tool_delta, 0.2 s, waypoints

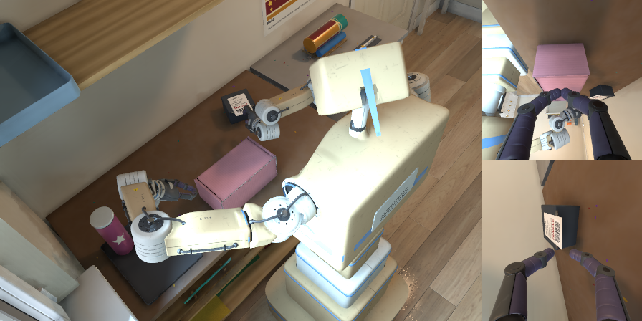R -113 1152 1111, -37 50 78, 15 86 -48, 24, tips 0 -20 146, 0 20 147. L -290 1073 728, 49 74 46, -69 0 72, 0, tips 0 6 146, 0 -7 146. Base. Camera 1259, -9 79 61, 99 12 0

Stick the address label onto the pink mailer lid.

R507506505504510497501t500500500i500500500 L499500500t500498499i500504498 B500500500
